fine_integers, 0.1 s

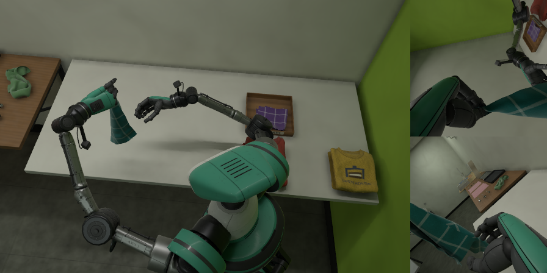R 572 -136 1102, 6 96 -26, 99 -9 -11, 39, tips 15 20 124, 21 74 125, 4 75 125, -13 76 122, -28 78 109. L 595 -36 1324, 56 -72 -40, 69 68 -26, 0, tips 14 -43 124, 21 -51 126, 4 -47 126, -12 -47 122, -27 -85 110. Base. Camera -142 454 2262, 32 -47 -82, -81 -59 2
57174,-13643,110203,-15137,-12675,-10362,3902,1535,2023,12440,2106,7366,12546,419,7485,12466,-1252,7597,12178,-2781,7843,10926,59509,-3616,132401,6362,19657,-7603,0,1435,-4350,12367,2121,-5126,12594,416,-4698,12583,-1230,-4682,12165,-2732,-8472,10971,0,0,0

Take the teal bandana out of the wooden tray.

56497,-12026,110577,-15387,-12545,-9847,4185,1534,1872,12470,2108,7533,12565,417,7560,12455,-1255,7633,12173,-2778,7826,10928,59502,-3601,132409,6375,19651,-7602,0,2036,-8076,10088,1875,-2706,11374,493,-3578,11812,-1230,-4755,12164,-2730,-8476,10969,-1,7,3
